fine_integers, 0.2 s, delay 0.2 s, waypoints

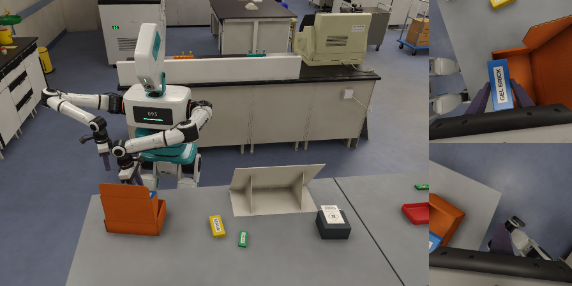R 310 -210 142, 0 0 -100, -86 -50 0, 0. L 450 11 126, -1 24 -97, 100 6 0, 57. Base. Camera 1526 520 1164, -83 -12 -55, -15 99 1
30993,-21032,14184,-27223,15661,9,0,45022,1120,12617,-20299,-21498,-2492,5712,0,0,0

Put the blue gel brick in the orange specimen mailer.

30936,-21026,14270,-27213,15802,33,4,48977,1720,10617,-20295,-21499,-2497,4716,-10,-1,-4
